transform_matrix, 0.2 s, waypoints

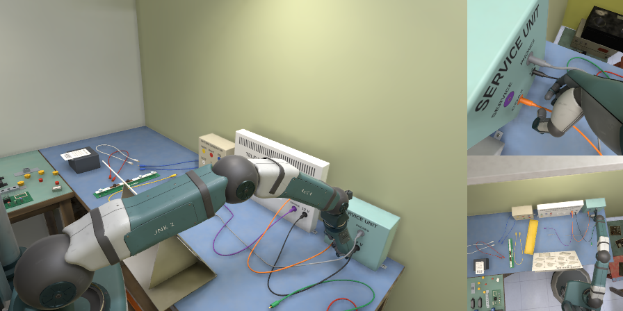R 797 102 55, 22 62 -75, 23 -78 -58, 12, tips 17 28 107, 17 66 108, 7 44 75. Base. Camera 157 -439 720, 39 81 -43, 91 -41 5
matrix: 0.947 0.232 0.221 0.797 0.046 -0.780 0.624 0.102 0.317 -0.581 -0.749 0.055; gripper: 0.012; thumb: 0.017 0.028 0.107; index: 0.017 0.066 0.108; middle: 0.007 0.044 0.075
base: 0.000 0.000 0.000

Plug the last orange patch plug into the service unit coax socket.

matrix: 0.948 0.231 0.220 0.795 0.045 -0.780 0.624 0.098 0.316 -0.582 -0.749 0.058; index: 0.017 0.067 0.108; middle: 0.007 0.043 0.074
